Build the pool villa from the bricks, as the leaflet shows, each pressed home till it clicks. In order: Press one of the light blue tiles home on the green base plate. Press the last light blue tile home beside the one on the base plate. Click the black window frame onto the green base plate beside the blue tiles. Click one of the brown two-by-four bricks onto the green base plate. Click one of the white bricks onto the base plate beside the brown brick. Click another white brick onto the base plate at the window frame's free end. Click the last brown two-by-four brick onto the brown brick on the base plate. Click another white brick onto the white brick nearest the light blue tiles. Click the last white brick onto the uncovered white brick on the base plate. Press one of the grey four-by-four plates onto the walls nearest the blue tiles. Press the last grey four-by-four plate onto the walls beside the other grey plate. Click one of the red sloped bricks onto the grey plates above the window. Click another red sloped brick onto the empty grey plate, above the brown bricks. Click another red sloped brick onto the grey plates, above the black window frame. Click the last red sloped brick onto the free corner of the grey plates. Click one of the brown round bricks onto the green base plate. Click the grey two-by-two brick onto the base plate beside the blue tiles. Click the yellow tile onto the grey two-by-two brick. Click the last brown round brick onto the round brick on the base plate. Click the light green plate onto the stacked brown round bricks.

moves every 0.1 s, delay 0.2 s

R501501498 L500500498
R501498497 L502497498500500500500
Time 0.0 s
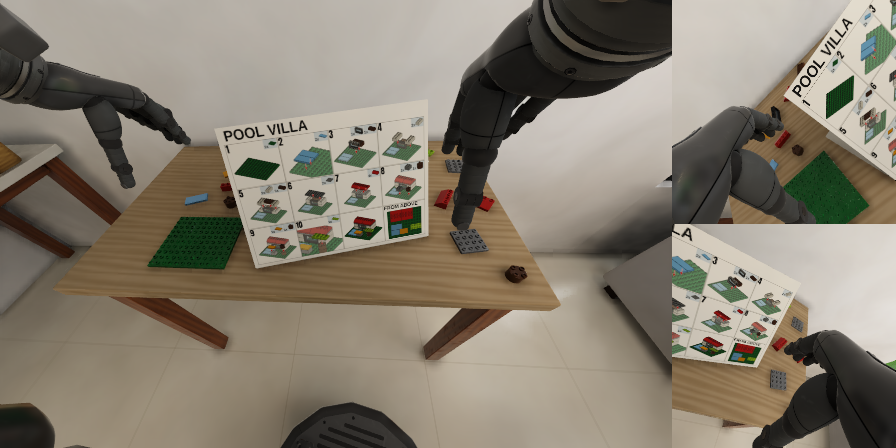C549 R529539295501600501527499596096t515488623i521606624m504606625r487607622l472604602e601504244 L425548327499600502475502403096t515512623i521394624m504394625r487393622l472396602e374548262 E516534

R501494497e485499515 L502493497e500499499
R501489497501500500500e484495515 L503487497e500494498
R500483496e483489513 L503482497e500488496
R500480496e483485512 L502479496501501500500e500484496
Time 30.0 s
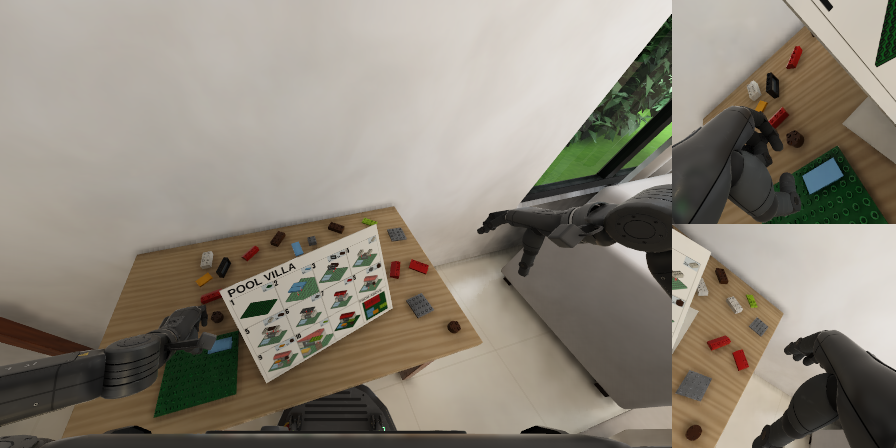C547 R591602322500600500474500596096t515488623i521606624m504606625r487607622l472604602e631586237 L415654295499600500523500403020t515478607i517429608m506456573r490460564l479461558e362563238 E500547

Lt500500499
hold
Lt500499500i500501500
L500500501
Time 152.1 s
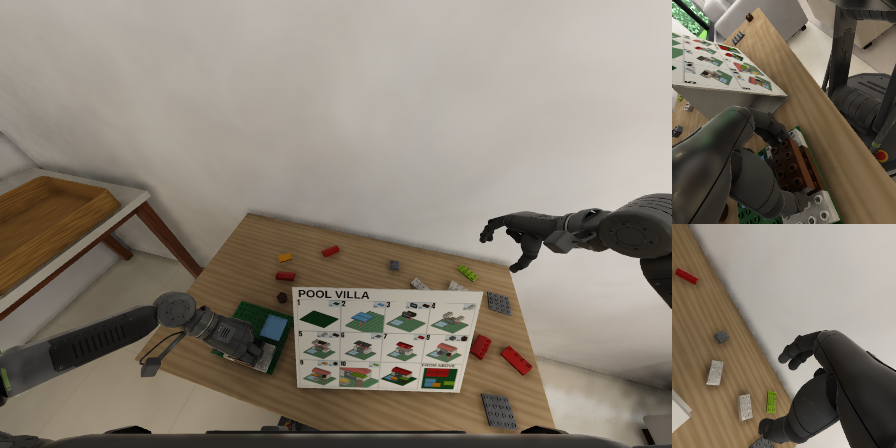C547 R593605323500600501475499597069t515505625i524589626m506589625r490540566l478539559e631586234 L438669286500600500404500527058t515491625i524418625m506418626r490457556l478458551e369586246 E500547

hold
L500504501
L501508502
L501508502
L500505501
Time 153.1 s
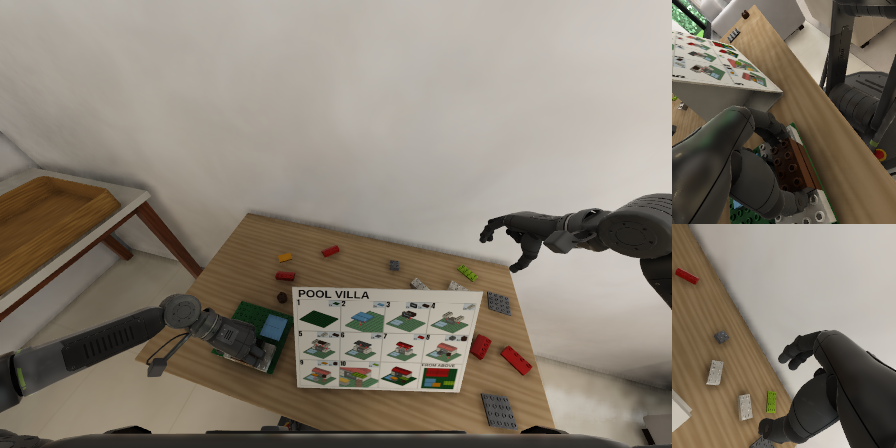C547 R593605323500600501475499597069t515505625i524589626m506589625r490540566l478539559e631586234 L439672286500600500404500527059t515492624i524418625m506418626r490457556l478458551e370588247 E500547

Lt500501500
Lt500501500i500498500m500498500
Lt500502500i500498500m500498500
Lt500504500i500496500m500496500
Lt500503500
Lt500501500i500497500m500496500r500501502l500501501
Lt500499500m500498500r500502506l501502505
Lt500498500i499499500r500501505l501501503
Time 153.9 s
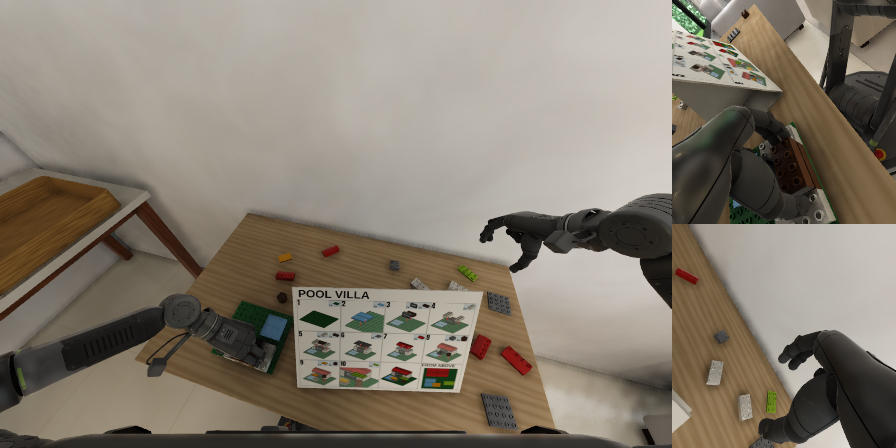C547 R593605323500600501475499597069t515505625i524589626m506589625r490540566l478539559e631586234 L438672286500600500404500527068t515496624i524413625m506413626r490457556l478458551e370588247 E500547

L500498500r500501503l501501505
L500496500r500500502l501501504
L500491500r500500502
L500487501m500500499r500500502l500501502
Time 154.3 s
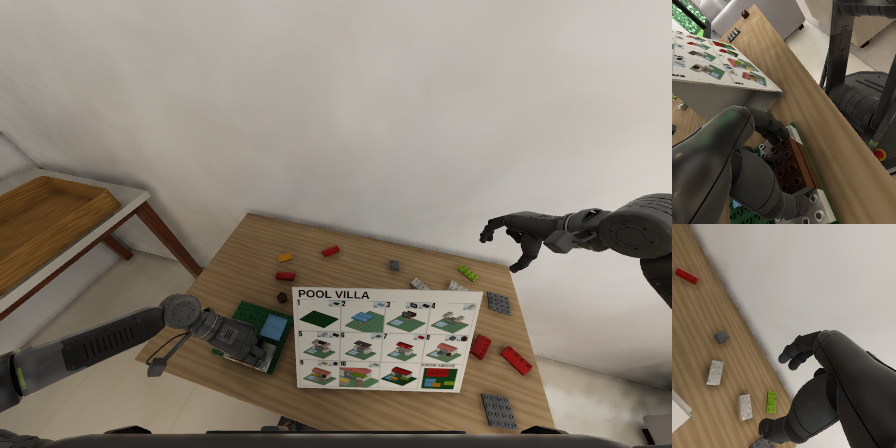C547 R593605323500600501475499597069t515505625i524589626m506589625r490540566l478539559e631586234 L438672286500600500404500527069t515495624i524412625m507411626r490459561l478460555e370588247 E500547

L500487501r500500502l500500502
L498490501r500500502l500500501
L490492503501500503500r500500502
L482492505503500507500
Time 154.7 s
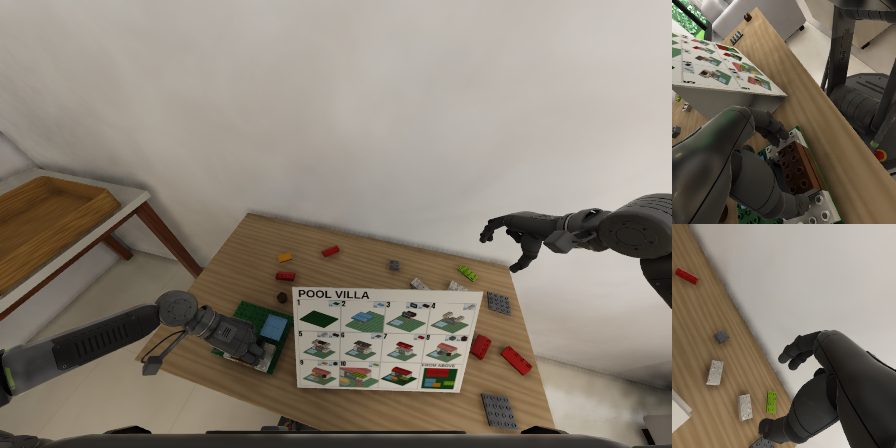C547 R593605323500600501475499597069t515505625i524589626m506589625r490540566l478539559e631586234 L439668286500600500404500527068t515495624i524412625m507411625r490459563l478461559e369586247 E500547

L478492506503501509500r500501501
L479493506503501508500
L487500505502500505500
L495508502
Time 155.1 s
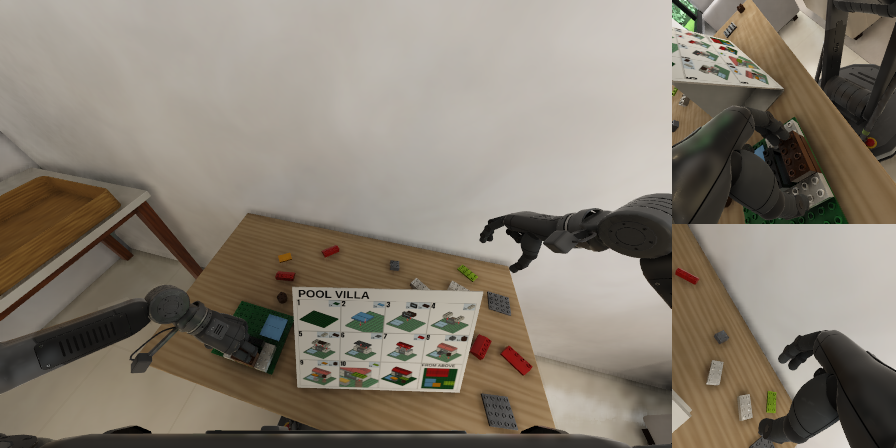C547 R593605323500600501475499597069t515505624i524589626m506589625r490540566l478539559e631586234 L432664288492600503404491527068t515495624i524412625m507411625r490459565l478461559e367581246 E500547

L499512500500500501500
L499510500
L499510501500500501500
L498512501500500502500m500499501
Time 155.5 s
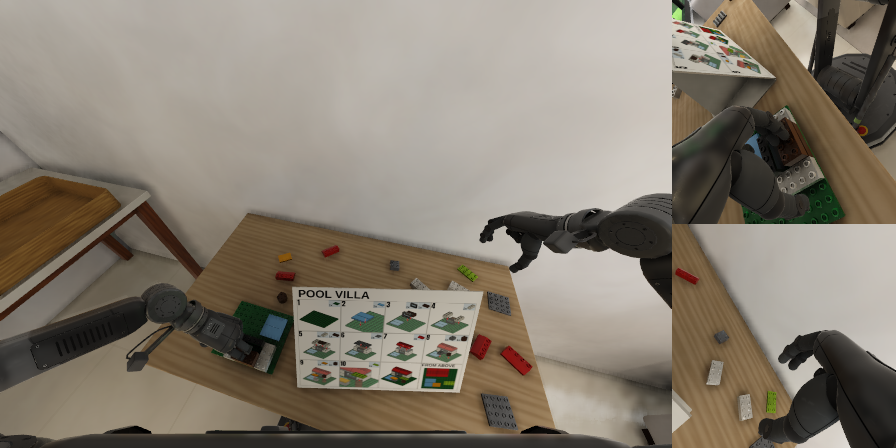C547 R593605323500600501475499597069t515505625i524589626m506589625r490540566l478539559e631586234 L429666289487599505405486527068t515495624i523412625m507412625r490460566l478461559e367581246 E500547

L498514501i500498500
L497514501i500497500
L496515501i500495500m499496502
L496516501501500504500i500494501
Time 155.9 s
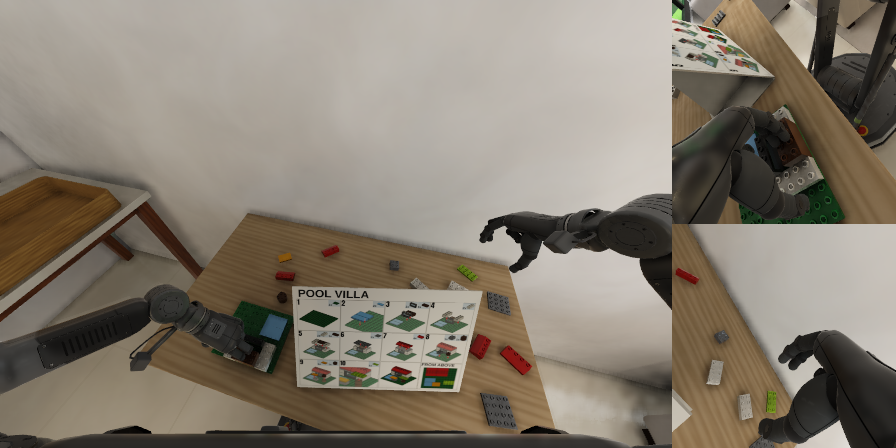C547 R593606323500600501475499597069t515505625i524589626m506589625r490540566l478539559e631586235 L429668289488599505405487527065t515495624i524415625m507414624r490460566l478461559e367582247 E500547

Li500493501m499494503
L496514501i500492501
L496509500i500491500m499492503
L497502500500499503500i500490500m498492503
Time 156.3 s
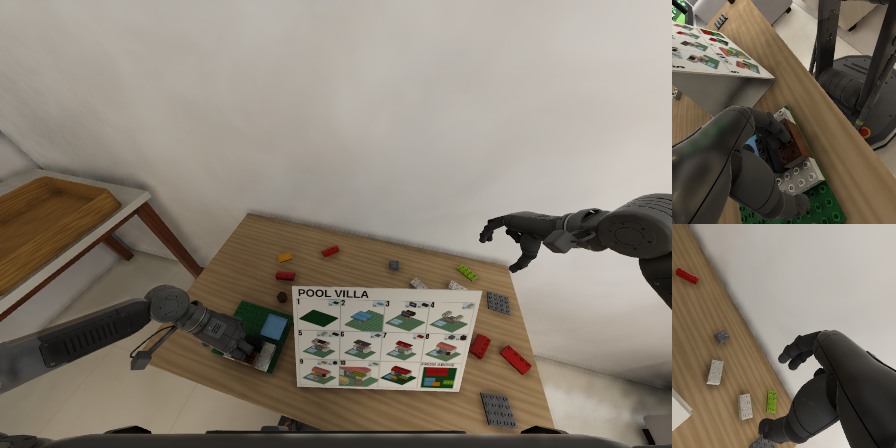C547 R593606323500600501475499597069t515505625i524589626m506589625r490540566l478539559e631586235 L429668290490599504405489528064t515495624i524416625m507415624r490460566l478461559e367583247 E500547

L498492500499499499500i500490500m498492503
L499483500498500495500
L499475500498500493500i500499500m500499500
L499475501498500492500i500505500m501504498
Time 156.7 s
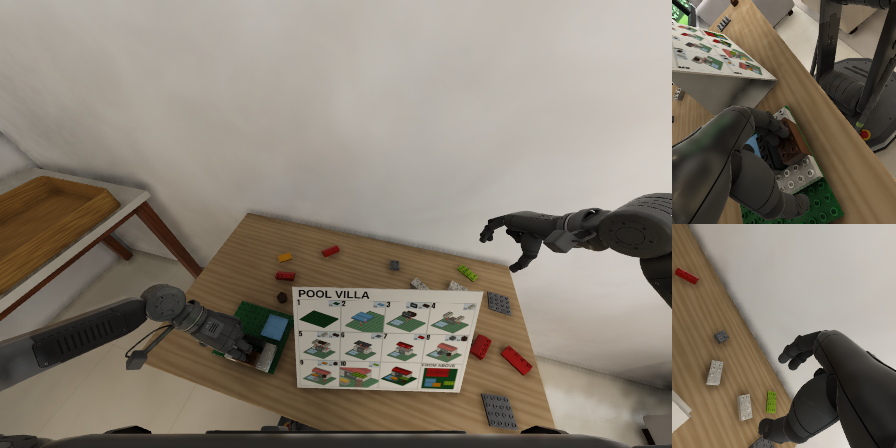C547 R593605323500600501475499597069t515505625i524589626m506589625r490540566l478539559e631586234 L429665289492600503404491527073t515495624i524406626m505407627r490460566l478461559e367581245 E500547

L499484501i500506500m501505498
hold
hold
hold
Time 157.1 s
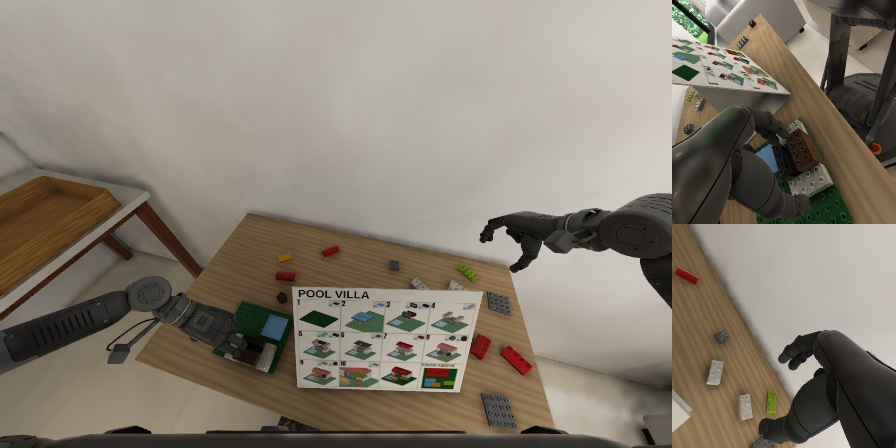C547 R593605323500600501475499597069t515505625i524589626m506589625r490540566l478539559e631586234 L428658289500600501404500528069t515495624i524410626m506411626r490460566l478461559e365576244 E500547

hold
hold
L500500500
L500501500
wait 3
R502510503500497500500t500494500i500506500m500506500 L499489502500498499500
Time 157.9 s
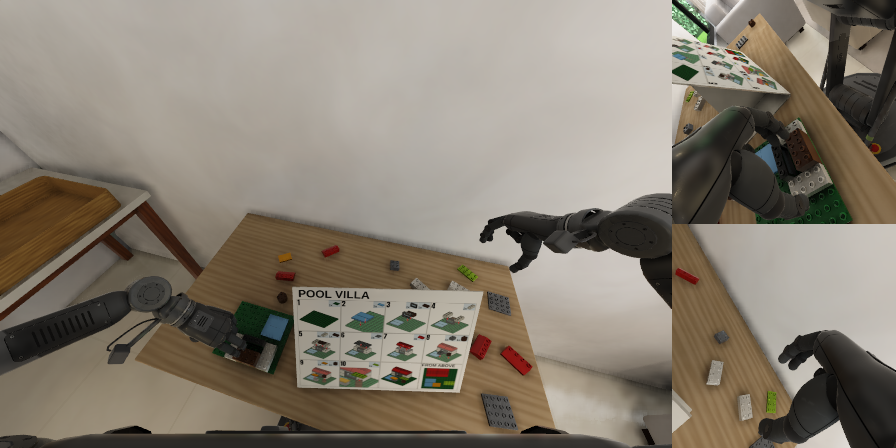C547 R593605323500600501475499597069t515505625i524589626m506589625r490540566l478539559e631586234 L428658289500600501404500528068t515495624i524411626m506411626r490460566l478461559e365576244 E500547

R504522506500493500500 L497479505500494499500
R507535508500489500500 L494474509500488500500
R509543510500487500500 L492475513499484500500
R510548511500486500500 L491477515499481500500
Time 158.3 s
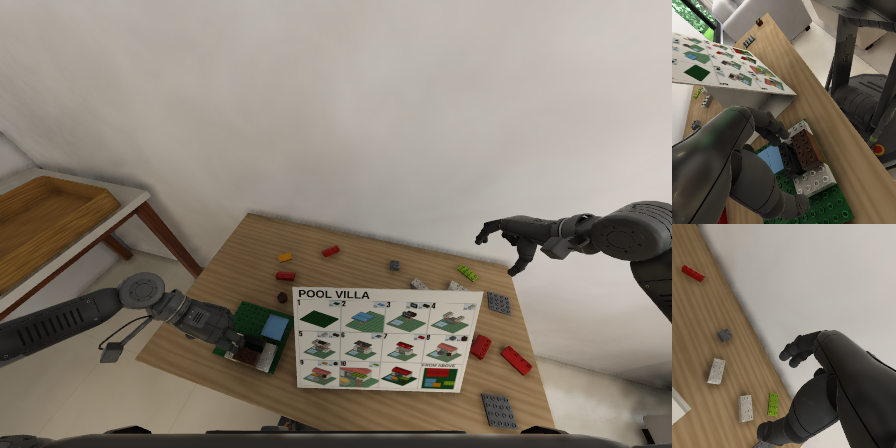C547 R594611324500600501468499595079t515500625i524594626m506594626r490540566l478539559e631588234 L428653290501600501402501522068t515495624i524411626m506412626r490460566l478461559e364573243 E500547

R509547512500486500500 L491479516500481500500
R509548512500486500500 L491479515500481500500
R509547512500486499500 L491480515500481500500
R509547512500486499500 L491480515500481500500
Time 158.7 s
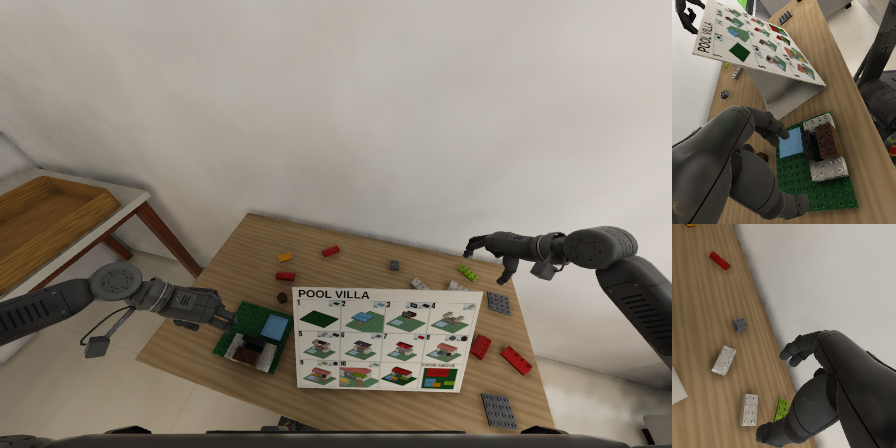C547 R598631329500600500450500586081t515499625i524594626m506595625r490540566l478539559e628593234 L424643296500600500400500496068t515495624i524411626m506412626r490460566l478461559e362563240 E500547

R509546512501486500500 L491480514500481500500
R509546511501486500500 L490480515500481500500
R509544510500487500500 L491480515500481500500
R507537508500489499500 L491480515500481500500
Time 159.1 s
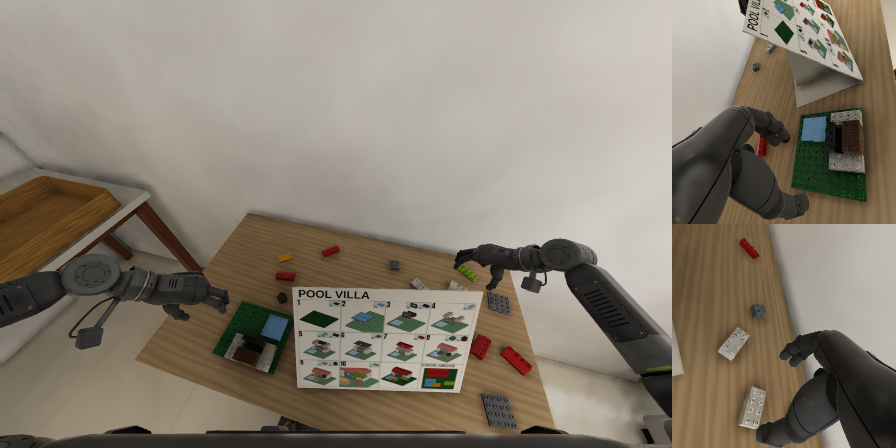C547 R602651333499600500433500574081t515499625i524594626m506595625r490540566l478539559e623600240 L420635302500600500405500468068t515495624i524411626m506412626r490460566l478461559e362555237 E500547

R505531506500492499500 L491479515500481500500
R503522503500495500500 L491480514500481500500
R501515502 L491480514500481500500e501489494
R501507501 L491480514500481499500e501491494
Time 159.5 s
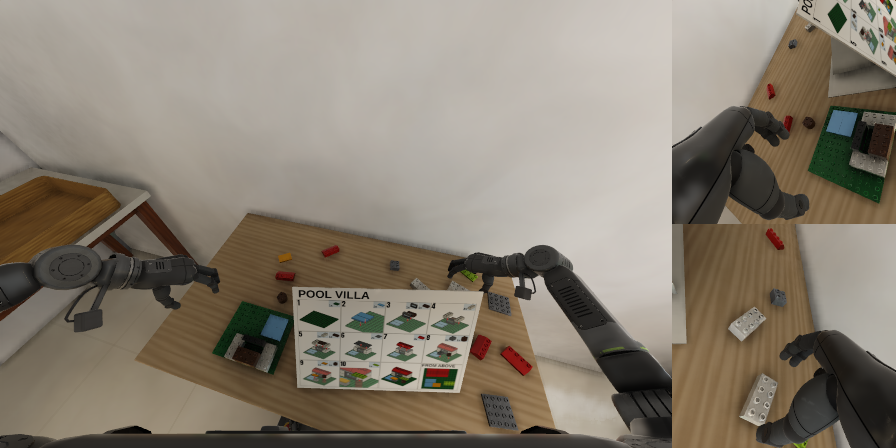C547 R604666336500600500423500564081t515499625i524594626m506595625r490540566l478539559e617607247 L416626308500600500418500443068t515495624i524411626m506412626r490460566l478461559e362548234 E500547

R500502500501500499500 L490479515500481499500e501493494
R501499500 L490480515500481500500e501493496
L491480514500481500500
L492479514500480500500
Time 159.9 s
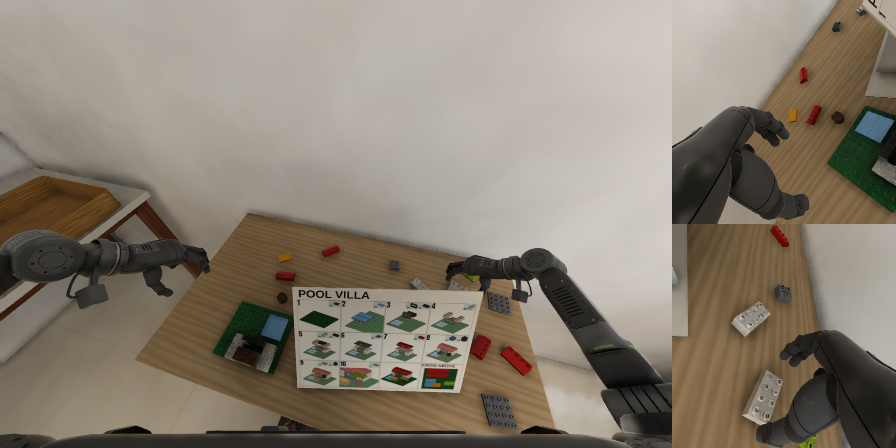C547 R604669336500600500423500563081t515499625i524594626m506595625r490540566l478539559e616608249 L412618314501600500436501423068t515495624i524411626m506412626r490460566l478461559e363543232 E500547

L492480515499481500500
L492483513499483500500
L493485511500485500500
L495488508500489500500
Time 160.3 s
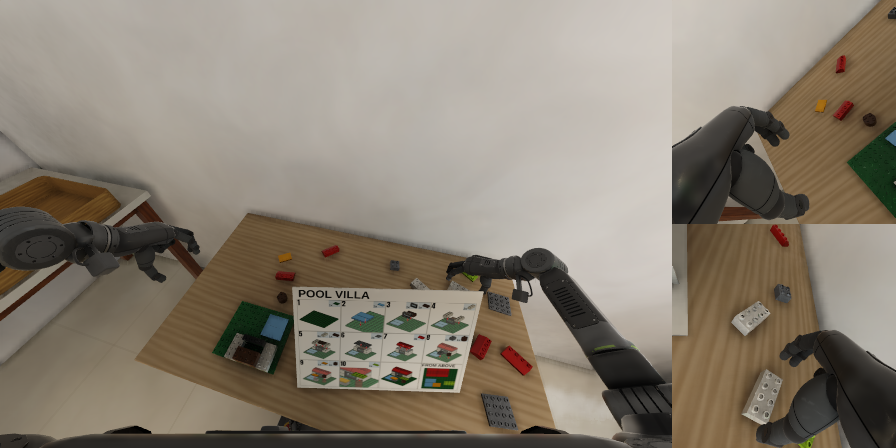C547 R605669336500600500423500563081t515499625i524594626m506595625r490540566l478539559e616608249 L409610320501600500460500408068t515495624i524411626m506412626r490460566l478461559e363542231 E500547

L496491506500492500500
hold
hold
L500500500
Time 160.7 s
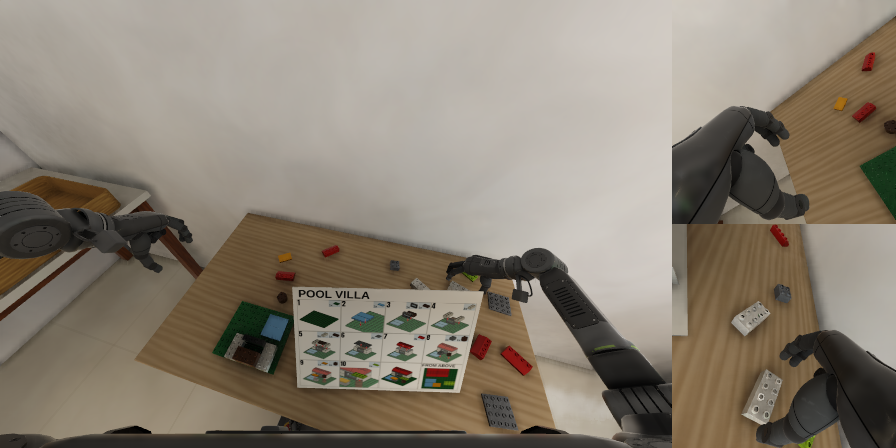C547 R605669336500600500423500563081t515499625i524594626m506595625r490540566l478539559e616608249 L407605323501600500474500403068t515495624i524411626m506412626r490460566l478461559e363543232 E500547

hold
R500501500
R500510501
R499519501
R499520501
R500517501
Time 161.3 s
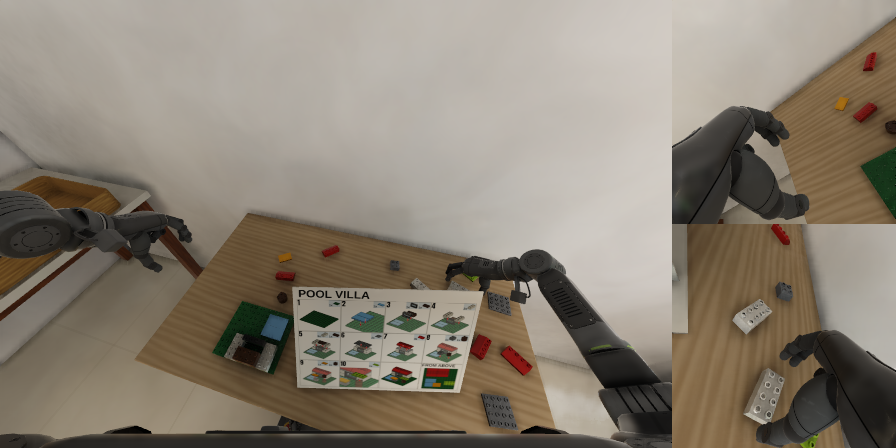C547 R605672337500600500423500563081t515499625i524594626m506595625r490540566l478539559e615609249 L407605323501600500474500403068t515495624i524411626m506412626r490460566l478461559e363543232 E500547

R501512501
R500509500
hold
hold
